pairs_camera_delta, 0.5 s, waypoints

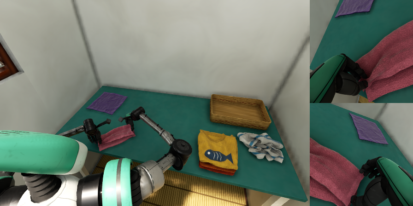R -172 161 1083, -5 80 59, -50 -54 68, 59, tips 15 9 124, 21 84 125, 4 84 125, -12 85 121, -28 87 109. L -359 250 1013, 14 87 47, 47 36 -81, 2, tips 16 -38 125, 21 -56 126, 4 -54 125, -13 -54 122, -28 -55 109. Base. Camera 1651, -4 -78 -62

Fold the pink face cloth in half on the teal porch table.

R: position x=+0 y=+0 z=+0 grip=-1 thumb thumb_x=+0 thumb_y=+0 thumb_z=+0 index index_x=+0 index_y=+0 index_z=+0 middle middle_x=+0 middle_y=-1 middle_z=+0 ring ring_x=+0 ring_y=+0 ring_z=+0 little little_x=+0 little_y=+0 little_z=+0 | L: position x=+6 y=+2 z=-13 rotation rx=+0.1 ry=-0.1 rz=+0.1 grip=+14 thumb thumb_x=-1 thumb_y=+8 thumb_z=-2 index index_x=-1 index_y=-8 index_z=-2 middle middle_x=+0 middle_y=-10 middle_z=+0 ring ring_x=+0 ring_y=-9 ring_z=-1 little little_x=+0 little_y=-10 little_z=+0 | base forward=+0 left=+0 turn_left=+0.0
